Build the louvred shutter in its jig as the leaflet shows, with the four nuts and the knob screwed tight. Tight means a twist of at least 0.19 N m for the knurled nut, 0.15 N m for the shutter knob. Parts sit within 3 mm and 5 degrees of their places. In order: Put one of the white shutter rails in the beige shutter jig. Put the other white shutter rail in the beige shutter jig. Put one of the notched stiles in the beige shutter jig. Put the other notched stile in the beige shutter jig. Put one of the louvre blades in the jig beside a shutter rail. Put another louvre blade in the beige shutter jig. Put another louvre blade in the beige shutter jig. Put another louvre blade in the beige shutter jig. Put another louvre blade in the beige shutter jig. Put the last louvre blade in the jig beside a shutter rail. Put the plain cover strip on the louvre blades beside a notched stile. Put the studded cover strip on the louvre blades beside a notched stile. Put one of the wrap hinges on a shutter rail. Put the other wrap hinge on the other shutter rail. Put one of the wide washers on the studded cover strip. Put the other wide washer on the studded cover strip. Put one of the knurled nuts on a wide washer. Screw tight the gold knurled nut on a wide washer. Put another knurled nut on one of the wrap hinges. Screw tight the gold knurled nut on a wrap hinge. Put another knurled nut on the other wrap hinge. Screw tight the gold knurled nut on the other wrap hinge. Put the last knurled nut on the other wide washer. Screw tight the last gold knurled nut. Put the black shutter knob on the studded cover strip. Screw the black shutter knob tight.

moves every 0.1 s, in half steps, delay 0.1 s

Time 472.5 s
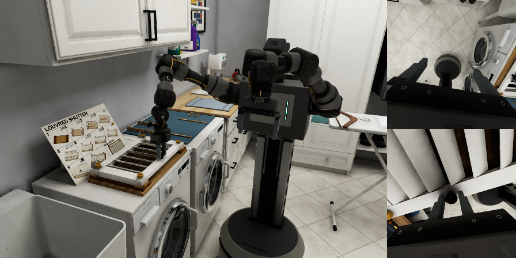C521 R461652547500600500537500593033e466550600 L557591466500600500412500547110e604534513

R500500500500374500500
R500498500500372500500
R500498500500372500500e504494498
R502500500500374500500
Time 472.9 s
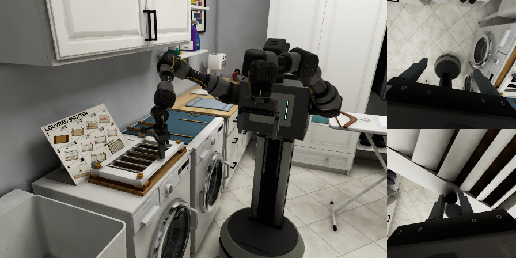C521 R461652547500600500451500587033e469547598 L557591466500600500412500547110e604534513

R500500500498374500500e502496500
R500500500498374500500e498500504
R500500500500374500500
R500500500500372502500e498504502
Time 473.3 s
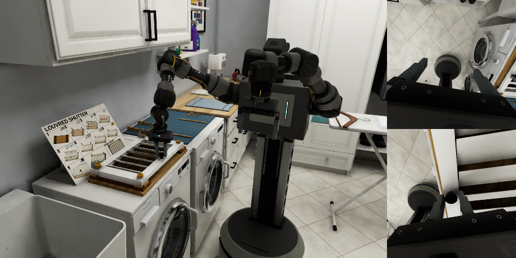C521 R461652547500600500401500516033e469546598 L557591466500600500412500547110e604534513

R500498500500374502500e500502502
R502500500500390500482e498504504
R500500500500470500500
R500500500500558500500
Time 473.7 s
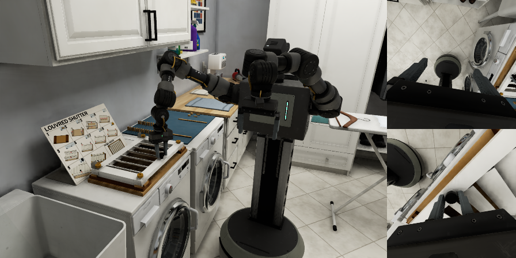C521 R461652547500600500423500436033e469546598 L557591466500600500412500547110e604534513

R500500500500608500500e484522512
R500498500500620500500
R500500502500620500500
R500500500500620500500
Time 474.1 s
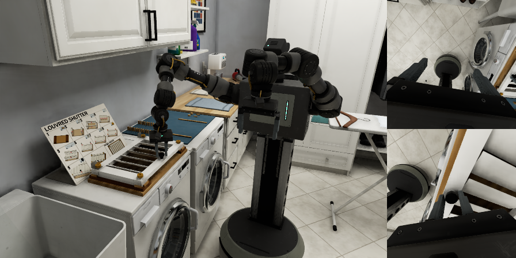C521 R461652547500600500401500488029e466550600 L557591466500600500412500547110e604534513

R500500500500618500500
R500500500500618500500
R500500500500620500500
R500500500500622500500e489520511
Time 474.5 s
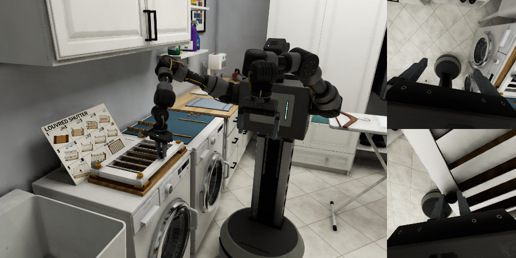C521 R461652547500600500425500566027e465552601 L557591466500600500412500547110e604534513

R500500500498620500500
R500500500498620500500
R500500502498618500500
R500500502498620500500
